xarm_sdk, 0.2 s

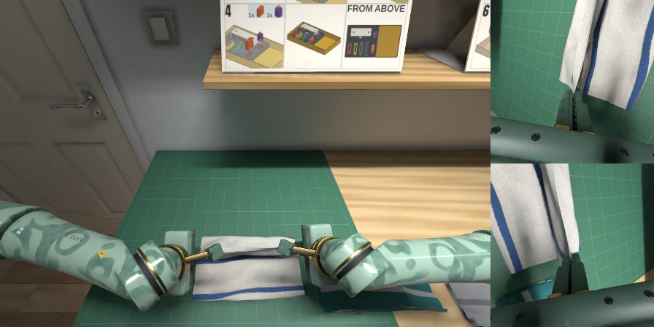R 388 -135 868, 52 15 -84, 85 5 53, 2. L 374 122 867, 52 -10 -85, -85 -2 -52, 2. Base. Head 0 43. Camera 153 0 1370, 73 0 -68, 0 -100 0
right.set_servo_cartesian([387.7, -134.7, 867.8, 147.9, -6.0, 97.2])
right.set_gripper_position(14)
left.set_servo_cartesian([373.5, 122.0, 867.2, -148.2, -5.6, -92.2])
left.set_gripper_position(19)
base.move(0.0, 0.0, 0.0)
head.move(0.1, 43.0)

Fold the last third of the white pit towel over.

right.set_servo_cartesian([362.4, -135.9, 858.9, 143.9, -6.0, 98.1])
right.set_gripper_position(22)
left.set_servo_cartesian([349.3, 122.1, 858.4, -144.7, -5.9, -93.1])
left.set_gripper_position(24)
base.move(0.2, 0.1, 0.0)
